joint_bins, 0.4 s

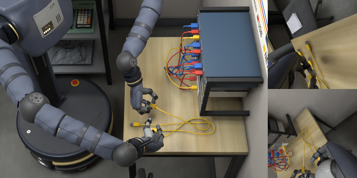R joints 93 23 -112 38 -21 74 -146, 663 -100 169, -51 82 -27, 66 17 -73, 15, tips 15 26 124, 15 67 125, 6 44 74, -10 40 66, -22 39 59. L joints 91 17 -104 96 56 -62 -29, 593 8 73, 71 39 -59, 5 81 59, 4, tips 18 -33 106, 18 -59 108, 6 -45 63, -10 -43 56, -22 -42 51. Torso joints 647. Camera 1019 -656 1394, -34 43 -84, 81 58 -3

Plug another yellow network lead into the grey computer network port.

116 97 134 112 120 153 103 39 128 128 128 128 128 128 128 128 128 128 128 128 128 128 128 142 140 119 154 145 123 77 0 128 128 128 128 128 128 128 128 128 128 128 128 128 128 128 128
